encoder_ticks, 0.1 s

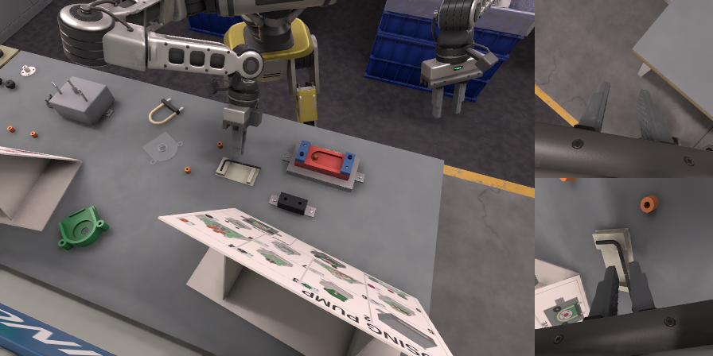R joints 109 35 -114 133 -112 87 -145, 388 -150 41, 45 -22 -87, -78 38 -50, 14. L joints 69 81 -57 130 -108 91 44, 396 345 101, 40 14 -90, 0 -99 -16, 34. Torso joints 290. Base. Camera 838 -137 673, -50 6 -86, 16 99 -2
3287,2443,753,3556,769,3036,402,14,2834,2974,1399,3531,823,3089,2547,34,290,0,0,2048

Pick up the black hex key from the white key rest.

3283,2445,749,3552,762,3032,401,14,2834,2974,1399,3531,823,3089,2547,34,290,0,0,2048
